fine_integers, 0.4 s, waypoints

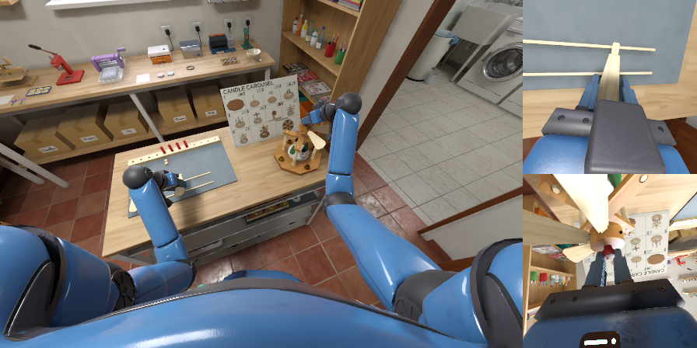R 734 -177 1016, 59 36 -72, -50 87 2, 18. L 480 365 863, 42 -6 -91, 26 -95 19, 39. Base. Camera 103 2 1498, 58 2 -82, 3 -100 0
73357,-17678,101624,-6099,23138,2724,1825,48039,36478,86270,29107,4499,6244,3897,0,0,0

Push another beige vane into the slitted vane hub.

73409,-17493,101593,-10075,22098,4013,9,50562,26404,88330,27997,3226,5906,21,-8,8,-2
